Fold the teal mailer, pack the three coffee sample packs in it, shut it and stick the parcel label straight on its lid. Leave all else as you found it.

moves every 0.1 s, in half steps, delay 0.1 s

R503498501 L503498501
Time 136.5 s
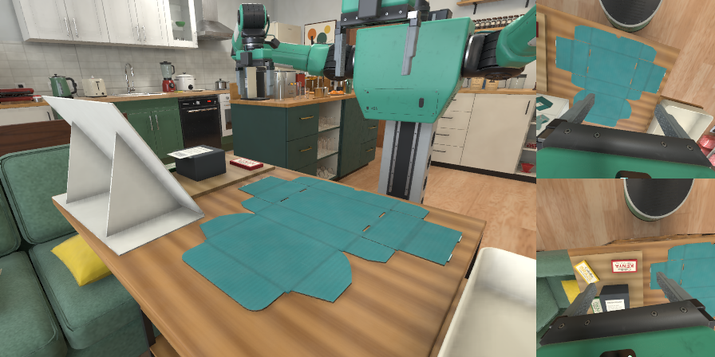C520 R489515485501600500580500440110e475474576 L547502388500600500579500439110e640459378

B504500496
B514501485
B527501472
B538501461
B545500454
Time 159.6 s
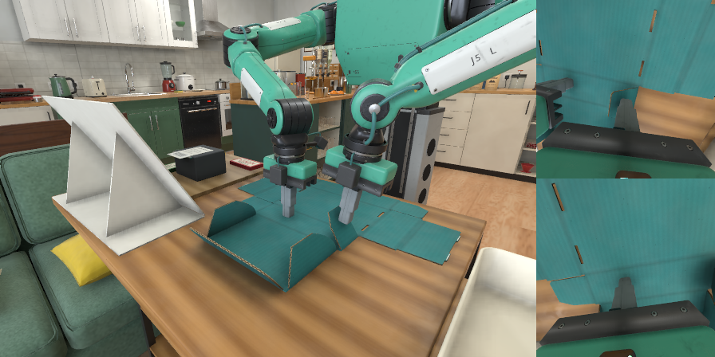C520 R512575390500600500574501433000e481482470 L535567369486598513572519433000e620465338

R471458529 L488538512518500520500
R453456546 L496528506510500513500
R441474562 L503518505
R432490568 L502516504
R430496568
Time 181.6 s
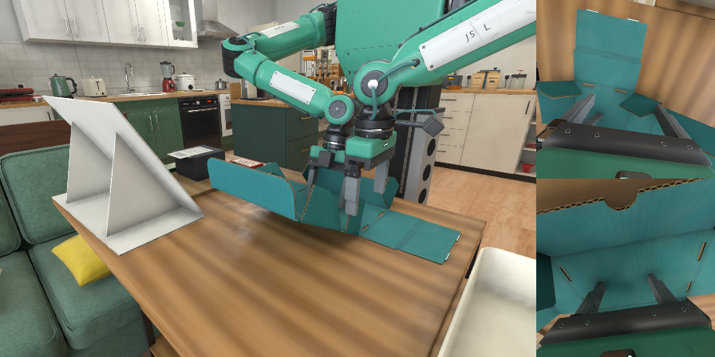C520 R535574405483597480574500433080e480487474 L547558375503600504432505426110e620459338

L545498545521500479500
L542510543518500481500
L537520538515502484500e494516501
L537526538514502487500e492516502
L536528536510500489500
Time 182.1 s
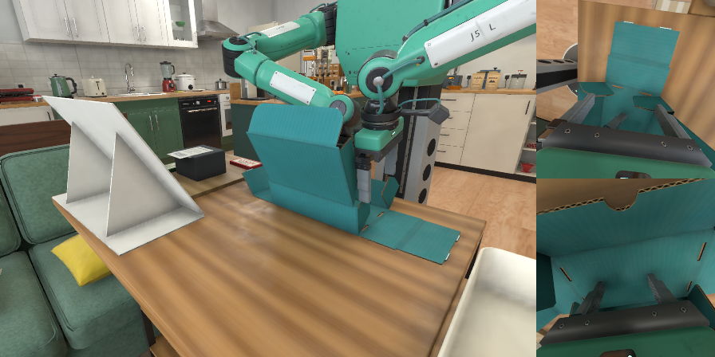C520 R535574405483596480574500433080e480487474 L557555385514598516434522428110e623459338

L529528529504500494500
L523528522495500503500
L522530519490500507500
L512528508496500502500
L494526487500500500494
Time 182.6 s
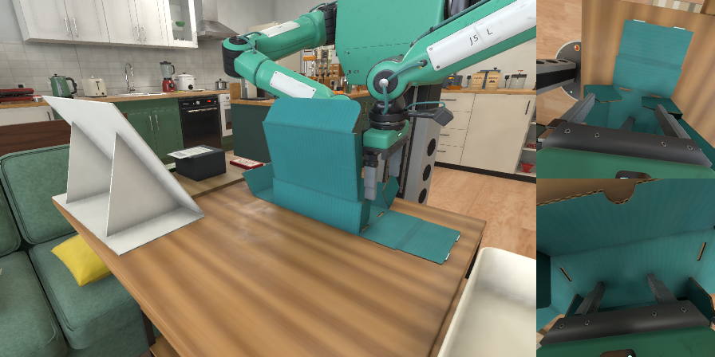C520 R535574405482596480574500433080e480487474 L561557391508599510433513427110e624460338

L485526476
L483530473495500503484
L484534474491500504500
L492538482492500506484
L494540483488500508500e491508500
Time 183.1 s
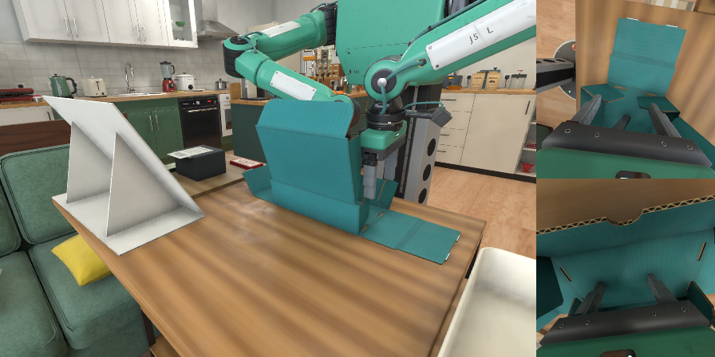C520 R535574405482596480574500433080e480487474 L557557387507599509433512427088e623460338

Re504506498 L499536487486500509484
L500536491488500508500
L502530495494500505484
hold
L505522497499498498500
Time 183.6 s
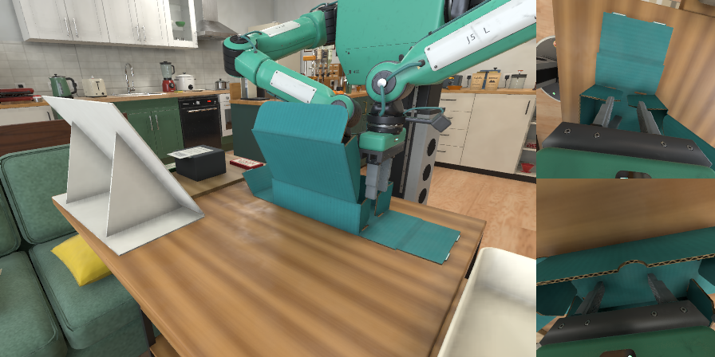C520 R535574405483596480574500433080e480487474 L555560384499600501432500427037e623459338

L506520499
hold
hold
R501480513504502498460
R504440522506502495460
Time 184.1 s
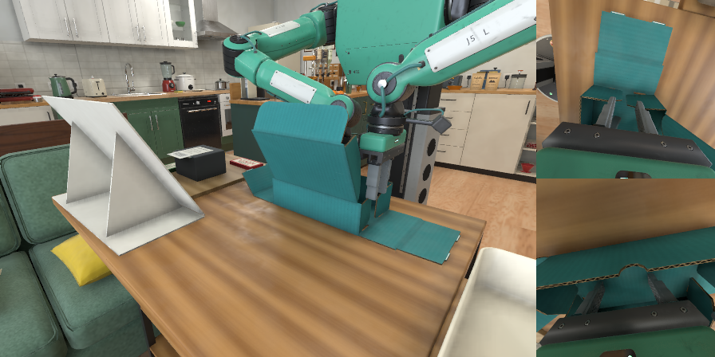C520 R535573406483597482574500432065e479486474 L555560384498600500432498427037e623459338

R502408528506500495460
R493406538506500495460
R468430554506500495461
R441458569507500492500
R427482575507500492500
